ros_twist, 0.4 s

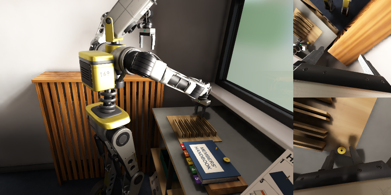R 565 -224 38, 0 0 -100, 6 100 0, 45. L 374 150 467, 0 0 -100, 0 100 0, 110. Base. Camera -398 -761 590, 60 70 -39, 76 -64 4

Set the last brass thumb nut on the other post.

right_twist: {linear: {x: 0.001, y: 0.002, z: -0.033}, angular: {x: -0.01, y: -0.01, z: 0.53}}
right_gripper: {position: 0.045}
left_twist: {linear: {x: 0.000, y: 0.000, z: 0.000}, angular: {x: 0.00, y: 0.00, z: 0.00}}
left_gripper: {position: 0.110}
cmd_vel: {linear: {x: 0.000, y: 0.000}, angular: {z: 0.000}}
